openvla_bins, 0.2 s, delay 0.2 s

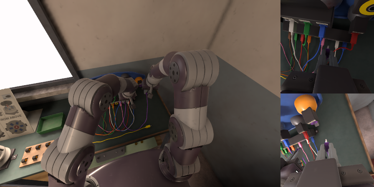R 43 -13 729, -17 40 90, 98 4 17, 12. L -106 50 752, -25 41 88, 94 -11 32, 12. Base. Camera 695, 0 -66 -75

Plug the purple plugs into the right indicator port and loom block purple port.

123 123 137 129 120 121 0 130 138 140 128 128 128 0 128 128 128
